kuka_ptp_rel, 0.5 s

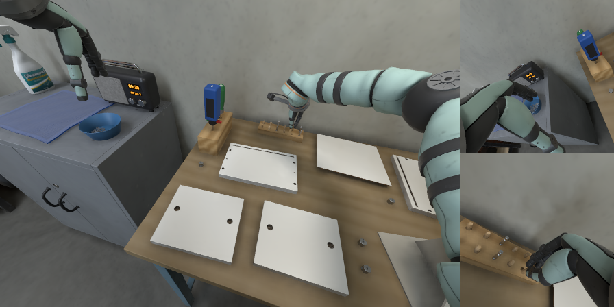R joints 112 60 -118 67 -118 74 -112, 673 -402 69, 0 -1 -100, 58 -81 1, 0, tips 13 33 104, 20 43 105, 5 48 105. L joints 118 61 -61 99 124 -119 104, 523 123 317, 0 0 -100, -100 0 0, 81, tips 13 10 103, 18 -89 104, 3 -90 105. Torso joints 195. Base. Head -14 32. Camera 179 -22 441, 71 -20 -68, -24 -97 5

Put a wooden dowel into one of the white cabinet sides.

R: PTP_REL {A1 6.40, A2 5.37, A3 1.62, A4 25.87, A5 -7.77, A6 -6.09, A7 2.64}
R: SET_index({index_x -0.8, index_y 1.0, index_z 0.5})
L: PTP_REL {A1 -0.08, A2 -0.09, A3 0.01, A4 -0.16, A5 -0.09, A6 0.03, A7 -0.12}
